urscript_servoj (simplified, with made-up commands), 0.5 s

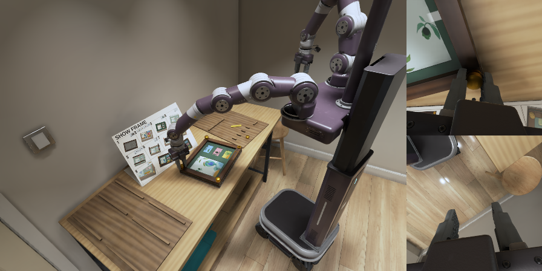R joints 18 9 7 135 1 28 -98, 314 -267 317, 1 0 -100, 98 -18 1, 50. L joints 48 83 11 36 0 49 125, 427 591 60, 0 0 -100, 13 99 0, 24. Torso joints 840. Base. Camera -336 969 870, 65 -46 -60, -63 -77 -9
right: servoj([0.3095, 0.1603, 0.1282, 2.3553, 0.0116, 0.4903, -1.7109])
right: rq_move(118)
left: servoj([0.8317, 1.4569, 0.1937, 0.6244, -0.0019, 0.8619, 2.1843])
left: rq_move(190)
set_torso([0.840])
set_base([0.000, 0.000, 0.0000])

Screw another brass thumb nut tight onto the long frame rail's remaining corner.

right: servoj([0.3090, 0.1605, 0.1280, 2.3549, 0.0113, 0.4907, -1.7100])
left: servoj([0.8332, 1.4668, 0.1840, 0.6198, 0.0026, 0.8683, 1.0249])
left: rq_move(214)
set_base([0.000, 0.000, -0.0001])
